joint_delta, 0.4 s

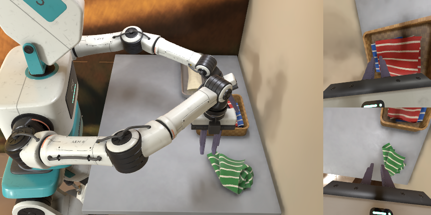R joints 108 24 -100 62 -74 96 -48, 577 -192 132, -1 -1 -100, 99 -10 0, 27. L joints 97 2 -109 40 -88 58 -55, 744 64 52, 51 -5 -86, -86 9 -51, 16. Torso joints 302. Base. Camera 357 -829 938, 8 72 -68, 99 -10 0

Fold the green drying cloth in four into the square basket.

L511506501514498504508500 B500500500
